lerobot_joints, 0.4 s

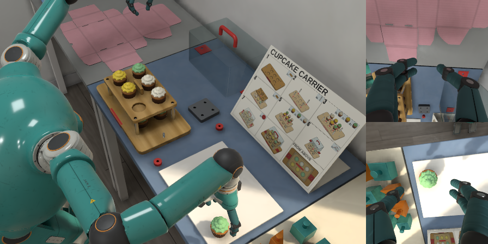R joints 128 121 -98 103 103 -92 -78, 387 -537 106, 1 -1 -100, 7 100 -1, 94, tips 0 -56 145, 12 55 147, -12 55 147. L joints 132 67 -92 46 -74 104 7, 624 399 203, -1 0 -100, 100 0 -1, 39, tips 0 28 145, 12 -28 147, -12 -28 147. Torso joints 380. Base. Camera 27 -941 1044, 35 59 -73, 86 -52 -1
{"right_j1.pos": 128.2, "right_j2.pos": 120.5, "right_j3.pos": -97.8, "right_j4.pos": 102.6, "right_j5.pos": 103.1, "right_j6.pos": -92.2, "right_j7.pos": -78.2, "right_grip.pos": 74, "right_thumb_x.pos": 0.0, "right_thumb_y.pos": -56.1, "right_thumb_z.pos": 145.5, "right_index_x.pos": 11.5, "right_index_y.pos": 54.9, "right_index_z.pos": 146.8, "right_middle_x.pos": -11.5, "right_middle_y.pos": 54.8, "right_middle_z.pos": 146.9, "left_j1.pos": 131.9, "left_j2.pos": 67.2, "left_j3.pos": -92.1, "left_j4.pos": 45.6, "left_j5.pos": -73.8, "left_j6.pos": 103.5, "left_j7.pos": 6.8, "left_grip.pos": 31, "left_thumb_x.pos": 0.0, "left_thumb_y.pos": 28.5, "left_thumb_z.pos": 145.1, "left_index_x.pos": 11.5, "left_index_y.pos": -28.0, "left_index_z.pos": 146.6, "left_middle_x.pos": -11.5, "left_middle_y.pos": -28.1, "left_middle_z.pos": 146.6, "t1.pos": 380.0, "forward.pos": 0.0, "left.pos": 0.0, "turn_left.pos": 0.0}

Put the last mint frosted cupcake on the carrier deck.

{"right_j1.pos": 124.1, "right_j2.pos": 120.7, "right_j3.pos": -101.5, "right_j4.pos": 105.3, "right_j5.pos": 102.0, "right_j6.pos": -84.2, "right_j7.pos": -77.5, "right_grip.pos": 55, "right_thumb_x.pos": 0.0, "right_thumb_y.pos": -43.1, "right_thumb_z.pos": 145.5, "right_index_x.pos": 11.5, "right_index_y.pos": 42.3, "right_index_z.pos": 146.8, "right_middle_x.pos": -11.5, "right_middle_y.pos": 43.8, "right_middle_z.pos": 146.9, "left_j1.pos": 131.9, "left_j2.pos": 67.2, "left_j3.pos": -92.1, "left_j4.pos": 45.6, "left_j5.pos": -73.8, "left_j6.pos": 103.5, "left_j7.pos": 6.8, "left_grip.pos": 31, "left_thumb_x.pos": 0.0, "left_thumb_y.pos": 28.6, "left_thumb_z.pos": 145.0, "left_index_x.pos": 11.5, "left_index_y.pos": -28.1, "left_index_z.pos": 146.6, "left_middle_x.pos": -11.5, "left_middle_y.pos": -28.3, "left_middle_z.pos": 146.6, "t1.pos": 380.0, "forward.pos": 0.0, "left.pos": 0.0, "turn_left.pos": 0.0}
